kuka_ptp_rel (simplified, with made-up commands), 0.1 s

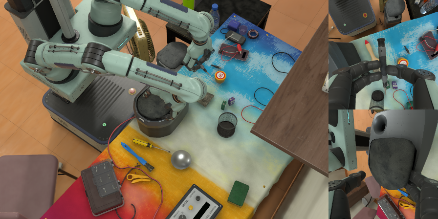R joints -17 57 -4 58 -60 134 -32, 573 -104 881, -56 -11 -82, 83 2 -56, 93, tips 0 -59 177, 15 58 178, -15 57 179. L joints -54 58 -75 96 -120 -76 67, 597 181 850, -1 2 -100, 32 95 1, 9, tips 0 17 159, 15 -15 160, -15 -14 160. Torso joints 367. Camera 1104 -688 2341, -30 35 -89, 82 58 -4

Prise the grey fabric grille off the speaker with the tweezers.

R: GRIP(94.4)
L: PTP_REL {A1 -0.14, A2 0.44, A3 -0.41, A4 1.24, A5 0.72, A6 1.01, A7 1.86}
L: GRIP(0.0)
